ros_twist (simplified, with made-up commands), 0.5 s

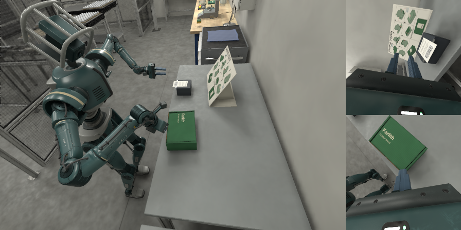R 474 -216 1096, 28 41 -87, 82 -57 0, 0. L 419 383 1066, 99 -8 -10, -10 1 -100, 26. Base. Camera 610 -746 1701, -11 71 -69, 99 5 -11

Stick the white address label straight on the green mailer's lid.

right_twist: {linear: {x: 0.000, y: 0.000, z: 0.000}, angular: {x: 0.00, y: 0.00, z: 0.00}}
right_gripper: {position: 0.000}
left_twist: {linear: {x: -0.030, y: -0.019, z: -0.099}, angular: {x: 0.00, y: 0.00, z: 0.00}}
left_gripper: {position: 0.026}
cmd_vel: {linear: {x: 0.000, y: 0.000}, angular: {z: 0.000}}
